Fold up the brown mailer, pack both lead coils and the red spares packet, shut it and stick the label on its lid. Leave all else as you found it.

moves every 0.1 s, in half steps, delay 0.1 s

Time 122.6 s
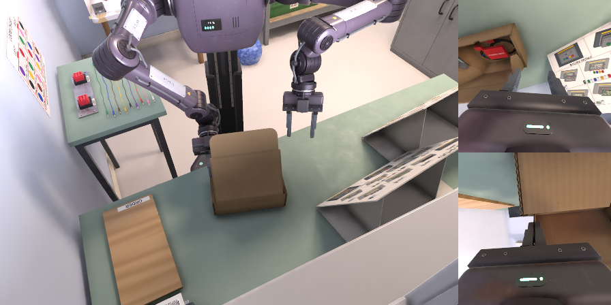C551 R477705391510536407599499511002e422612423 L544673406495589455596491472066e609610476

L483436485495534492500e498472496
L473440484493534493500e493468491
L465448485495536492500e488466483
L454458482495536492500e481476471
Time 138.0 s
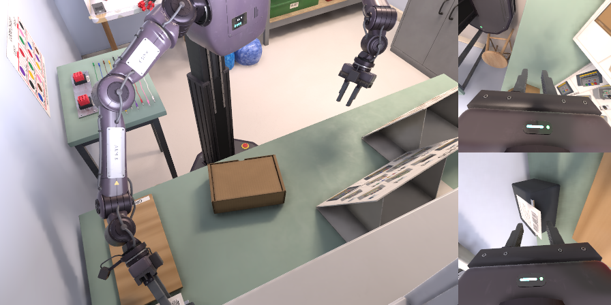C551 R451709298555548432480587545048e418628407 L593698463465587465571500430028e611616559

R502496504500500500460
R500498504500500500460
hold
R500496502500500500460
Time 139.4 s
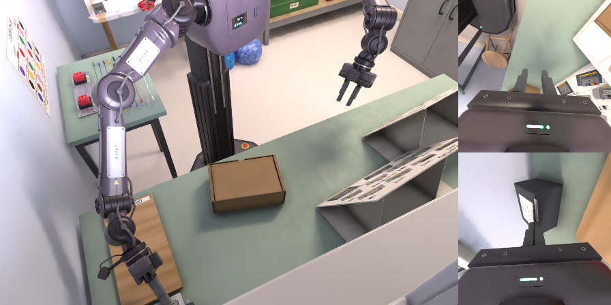C551 R451708298555548432480587545000e418628407 L594698463465587465571500430028e611616559

R499438506
R501402514
R509398531
R526416550
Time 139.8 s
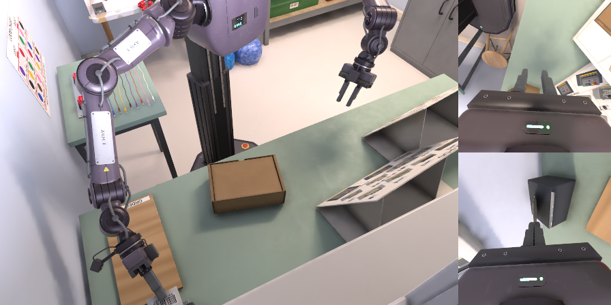C551 R452689302554549432480587545000e406614413 L594698463465587465571500430028e611616559

R548446564
R566470573500496500500e467482535
R573486576502494502500e476490526
R573492578502492502500e481494518
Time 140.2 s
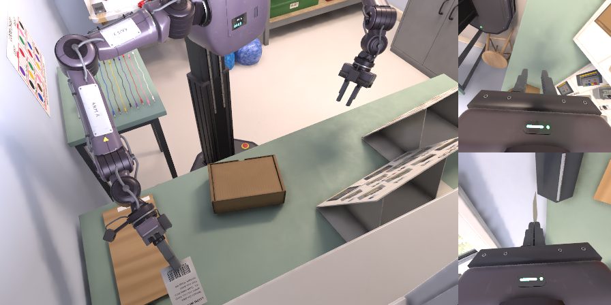C551 R464683316555550433478586546000e398609422 L594698463465587465571500430028e611617559

R573494578502492502500
R573496578504492502500
R571496578504492502500
R571494578502490502500
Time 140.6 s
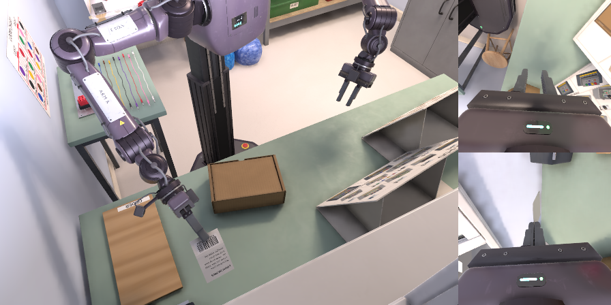C551 R482683335559552438473585546000e395607425 L594698463465587465571500430028e611616559

R573494578502490502500
R573496576504492502500
R571496578504492502500
R571494578502492502500
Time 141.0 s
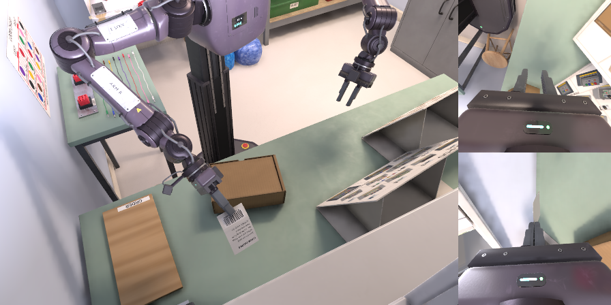C551 R498682352562555444469583546000e396607424 L594698463465587465571500430028e611616559

R571496576502492502500
R573496576504492500500
R573494578504492502500
R571496578502492502500
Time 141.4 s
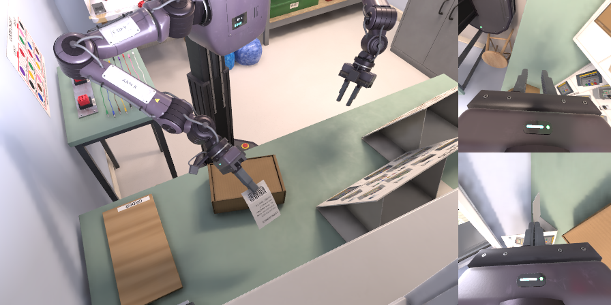C551 R513681366564557448466582547000e400609419 L594698463465587465571500430028e611616559

R571496578502492502500
R571494576502492502500
R571494576504492502500
R571496576504492502500e560520453
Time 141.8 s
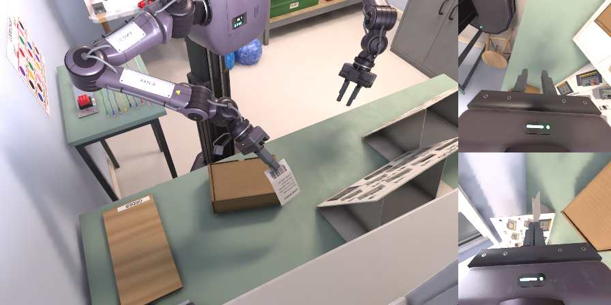C551 R529681383566559453462580546000e408614411 L594698463465587465571500430028e611616559

R571494576502492502500
R571494576502492502500
R571498580502494502500
R571496576
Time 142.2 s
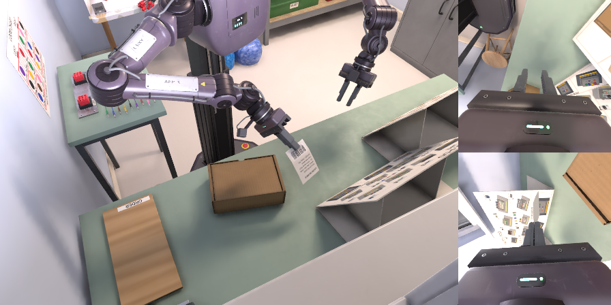C551 R547680402568560458458579545000e425619401 L594698463465587465571500430028e611616559

R569496576
R553496560
R524496528
hold
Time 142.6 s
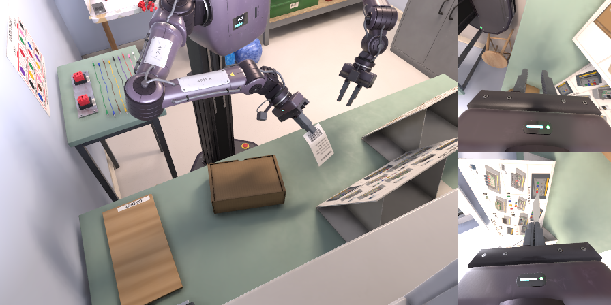C551 R557679412568561458458579545000e443624396 L594698463465587465571500430028e611616559

R494498501
hold
hold
R498500500
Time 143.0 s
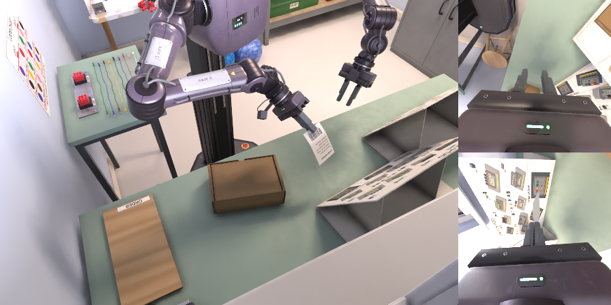C551 R556679412568560458458579545000e443624396 L594698463465587465571500430028e611616559

R498502500 L500500500
hold
L496498500
hold
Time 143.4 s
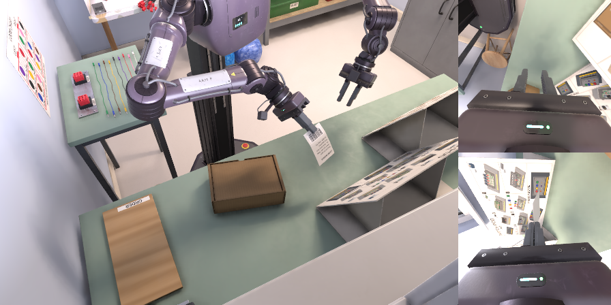C551 R556680412568560458458579545000e442624397 L594698463465587465571500430028e611616559

hold
hold
B500500494
B500500482
L498498500 B500500468
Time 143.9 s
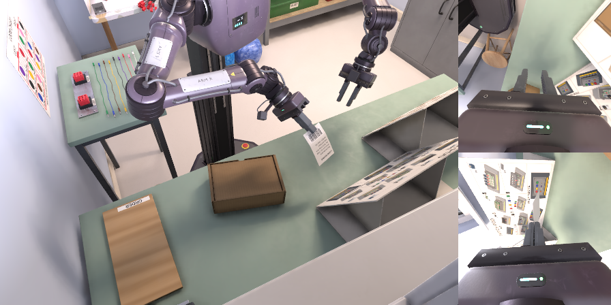C551 R555680411567561457458579546000e439624398 L593698461464587465570500429028e612616556

B500500457
B500500447
B500499439
B500499433
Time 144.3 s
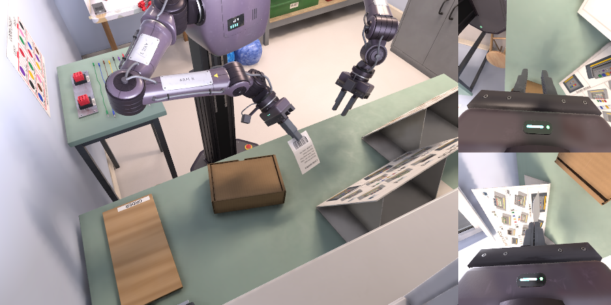C551 R538680402560561448465579551000e420624406 L584698446460587471559500419028e616616535

B500500428
B500500426
B500500427
B499499429
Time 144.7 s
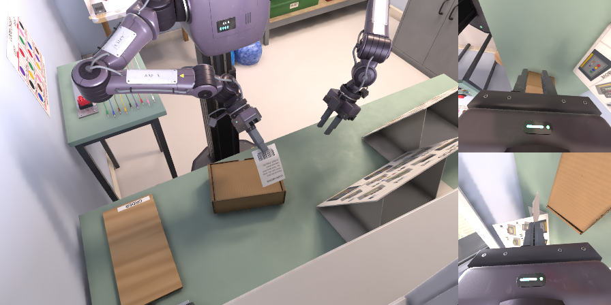C551 R506680392545560435479579558000e396624423 L561698423454587482537500407028e616616505

R498498502 B499499434
B500500441
B500500450
B500500460
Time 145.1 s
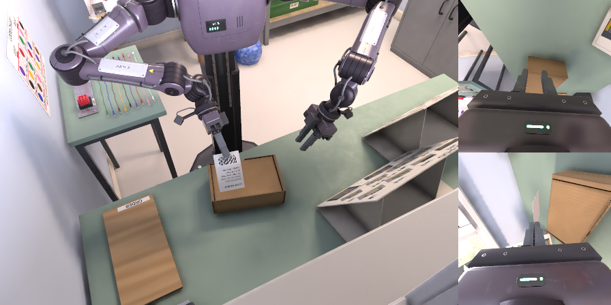C551 R484679391534560428490579561000e379624442 L543698412452587490521500402028e610616481

B500500472
B500500485
hold
hold
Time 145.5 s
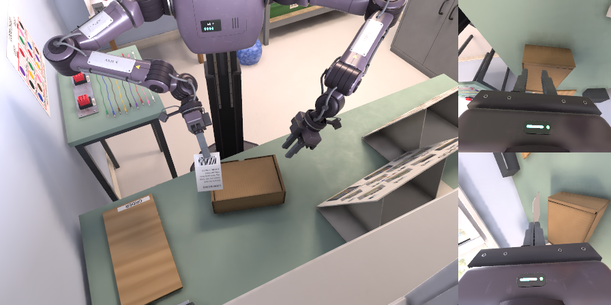C551 R474680391528560426494579562000e375624448 L535698408451587493514500401028e608616474

R535506507502498500500 L490494475 B500500500
R567516510502496500500 L477488448
R579520509502496500500 L474488436
R579518509504496500500 L477490442
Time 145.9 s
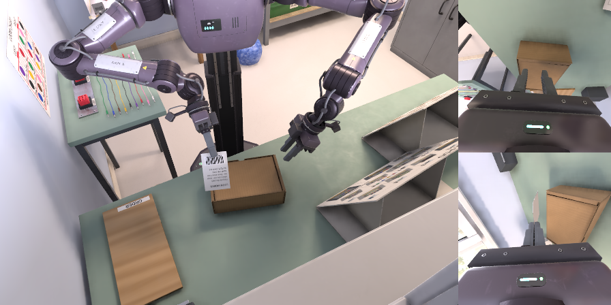C551 R486683392530561427493578562000e385629440 L532697398451587493514500401028e603617466

R580516515e573532458 L485490467
R572514518502496500500e568524468 L495494494
R543508512 L501496506498500500500
R514500505
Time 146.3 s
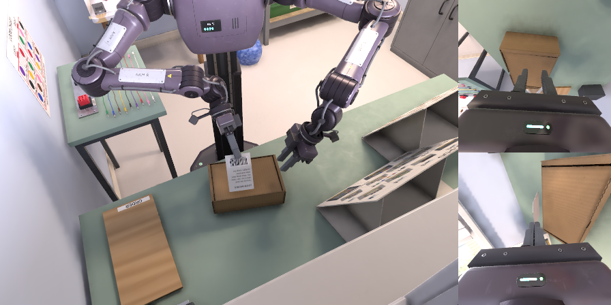C551 R501686394532563429491576564000e398635434 L530696394451587493514500401028e600616463

R498498502
L496500500
hold
hold
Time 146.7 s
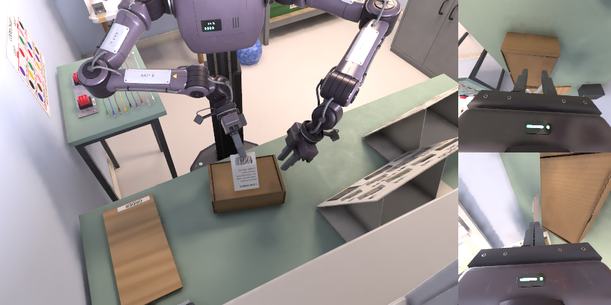C551 R501686394532563429491576564000e398635434 L530696394451587493514500401028e600616463

hold
R498496504 L498498504
L496498502
hold
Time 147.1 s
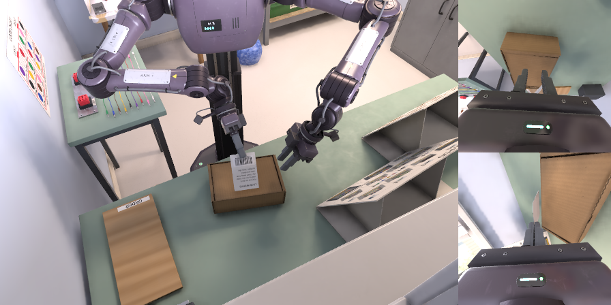C551 R501686395532563429491576564000e398635434 L530696394451587493514500401028e600616463

hold
hold
R498520502
R498542504 L494498503
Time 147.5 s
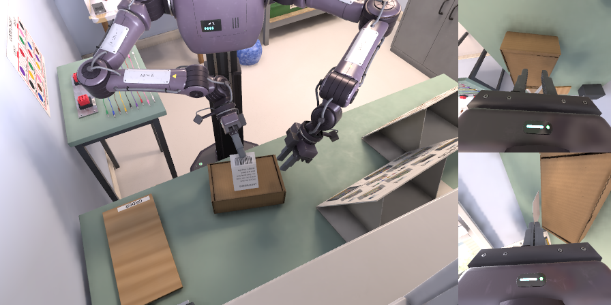C551 R501688395532563429491576564000e398635434 L530696394451587493514500401028e600616463

R497544514 L465502495
R496540524 L433504488
R494542529 L418506485
R494542525 L418506483
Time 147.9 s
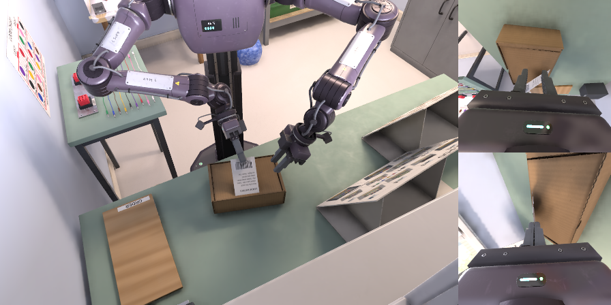C551 R501698399532563429491576564000e399632432 L518697391451587493513500401028e594618456

R496538520 L420506483e446506452
R497532514 L424512484e446508460
R499524510 L443532491e453520470
R499514506 L463552495e462524479
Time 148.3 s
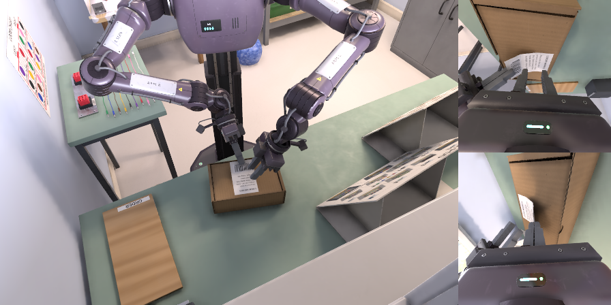C551 R500705401532563429491577564000e403630430 L502701387451587493513500401028e583621448

R498506504 L484548499e475522488
L496528502
L500516504
R500500502500500500514 L500510502
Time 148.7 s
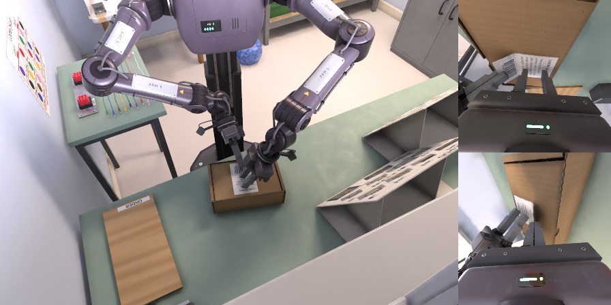C551 R500706402532563429491577564000e403630430 L500709387451587493514500401028e580624447

L500512502
R499498506 L500516502
R494484521
R483468540502500500500 L500514502
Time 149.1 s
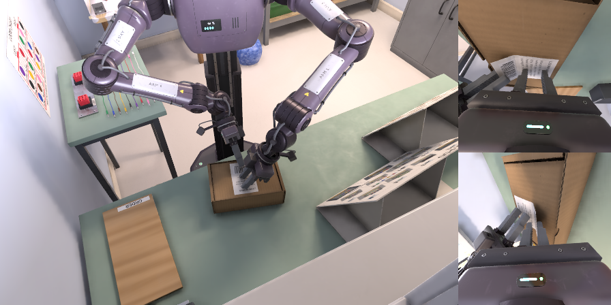C551 R500706402532563429491577564014e402630430 L500709387450586493513500401028e580625447

R465458539508500499500e441516535 L501502506
R451454532516500501500e421542561 L501490510
R433458514520500502500e422540569 L495484537
R417464495520500504540e433506556 L490486573
